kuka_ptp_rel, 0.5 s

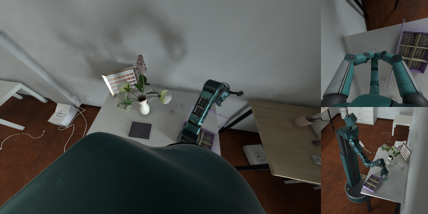R joints -8 30 106 -24 -82 -170, 608 -2 252, 26 -21 -94, -93 21 -30, 1, tips 0 -10 151, 6 4 150, -8 5 151. Torso joints 679. Base. Head 38 58. Camera 85 42 809, 42 33 -85, 62 -79 0

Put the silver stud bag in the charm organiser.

PTP_REL {A1 7.43, A2 -10.78, A3 22.74, A4 1.01, A5 -8.17, A6 4.39}
GRIP(4.0)
SET_thumb({thumb_x 0.0, thumb_y -1.7, thumb_z 1.3})
SET_index({index_x 2.3, index_y 1.4, index_z 1.4})
SET_middle({middle_x -1.9, middle_y 1.2, middle_z 1.5})
